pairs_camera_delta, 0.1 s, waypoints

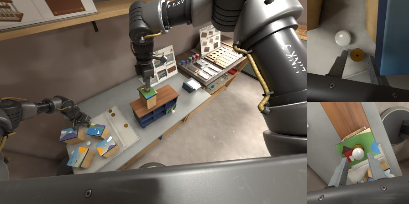R -36 -100 562, 0 59 81, 36 76 -54, 40. L -509 177 818, 0 59 81, -100 1 -1, 43. Base. Camera 796, 0 -59 -81

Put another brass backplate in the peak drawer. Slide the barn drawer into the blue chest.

R: position x=+2 y=+17 z=+20 rotation rx=-0.2 ry=+0.7 rz=+0.3 | L: position x=+0 y=+8 z=+11 rotation rx=-0.1 ry=+0.2 rz=-0.1 | base forward=+0 left=+0 turn_left=+0.0
